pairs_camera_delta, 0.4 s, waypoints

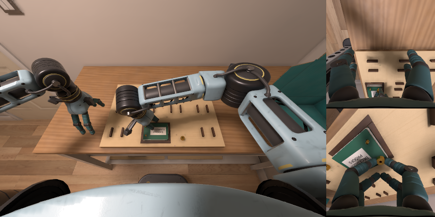R -66 58 531, 14 36 92, -84 -45 30, 13, tips 19 -14 131, 19 15 131, -19 7 128, -19 -8 128. L -292 36 489, 0 56 83, 1 -83 56, 112, tips 19 65 131, 19 -65 131, -19 -66 131, -19 65 131. Base. Head 0 56. Camera 537, 0 -56 -83

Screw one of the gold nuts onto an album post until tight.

R: position x=+8 y=+14 z=-10 rotation rx=+0.2 ry=+35.4 rz=+52.5 grip=-13 thumb thumb_x=+0 thumb_y=+13 thumb_z=-5 index index_x=+0 index_y=-20 index_z=-9 middle middle_x=+0 middle_y=-10 middle_z=-5 ring ring_x=+0 ring_y=+10 ring_z=-5 | L: position x=+0 y=+0 z=+0 rotation rx=+0.0 ry=-0.1 rz=+0.0 thumb thumb_x=+0 thumb_y=+0 thumb_z=+0 index index_x=+0 index_y=+0 index_z=+0 middle middle_x=+0 middle_y=-1 middle_z=+0 ring ring_x=+0 ring_y=+0 ring_z=+0 | base forward=+0 left=+0 turn_left=+0.0
